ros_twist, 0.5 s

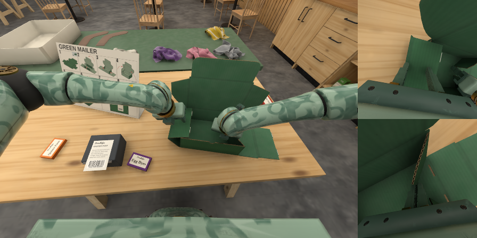R 467 -205 19, 37 -19 -91, -40 -92 3, 4. L 483 7 91, 30 -29 -91, -15 -95 26, 44. Base. Head 0 53. Camera 157 2 531, 60 0 -80, 0 -100 0

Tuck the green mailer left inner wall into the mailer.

right_twist: {linear: {x: 0.000, y: -0.001, z: 0.000}, angular: {x: 0.00, y: 0.01, z: 0.01}}
right_gripper: {position: 0.006}
left_twist: {linear: {x: 0.002, y: -0.004, z: 0.000}, angular: {x: 0.06, y: -0.02, z: 0.01}}
left_gripper: {position: 0.045}
cmd_vel: {linear: {x: 0.001, y: 0.000}, angular: {z: -0.004}}
head: {pan: 0.00, tilt: 0.00}
